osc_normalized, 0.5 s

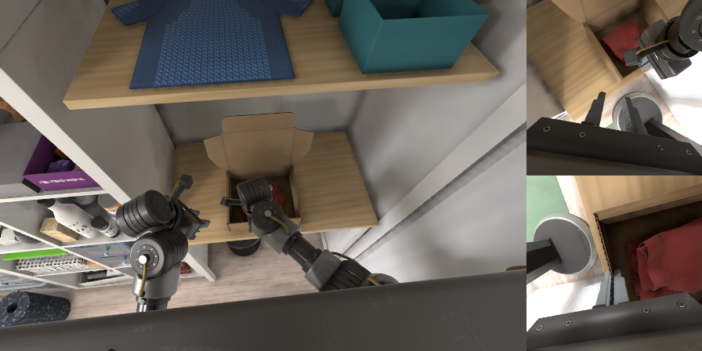R 438 -15 54, 0 0 -100, 100 -1 0, 3. L 413 135 189, 29 -31 -91, -73 -69 0, 32. Base. Head -6 57. Camera 140 -8 823, 53 -5 -85, -10 -99 0

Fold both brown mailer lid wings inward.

[0.000, 0.000, 0.003, 0.000, 0.000, 0.000, 0.57, 0.004, 0.001, -0.001, 0.000, 0.000, 0.000, 0.30, 0.000, 0.000, 0.000, 0.000, 0.000]
